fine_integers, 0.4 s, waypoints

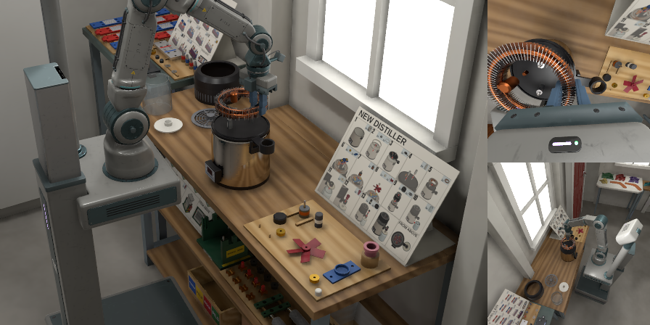R 451 -64 270, 1 -1 -100, 35 -94 1, 24. Base. Camera -460 -1819 1363, 37 75 -55, 90 -44 0
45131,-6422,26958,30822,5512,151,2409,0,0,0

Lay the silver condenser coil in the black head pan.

44793,-6465,25550,30905,5146,-12,943,-4,3,4
